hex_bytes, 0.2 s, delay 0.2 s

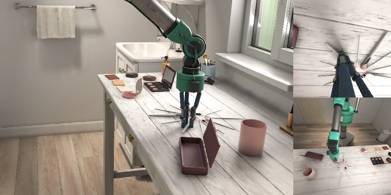R 171 515 1307, 0 100 0, -92 0 39, 19. Camera 529, 1 30 95, 100 -4 0

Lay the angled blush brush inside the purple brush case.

8197F3709800800800EA1
